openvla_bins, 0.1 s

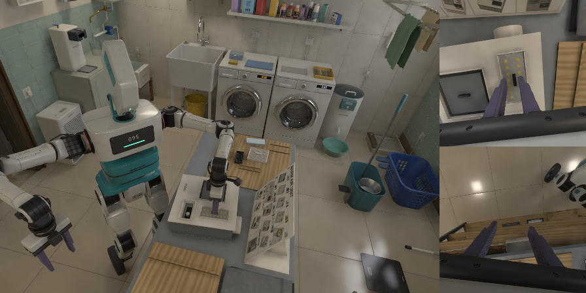R -549 384 942, -6 79 61, 49 -51 71, 71. L -19 277 1221, -6 79 61, -12 60 -79, 26. Base. Camera 1105, 7 -79 -61

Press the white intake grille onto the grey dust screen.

128 128 128 128 128 128 141 134 116 133 129 127 129 52 128 128 128
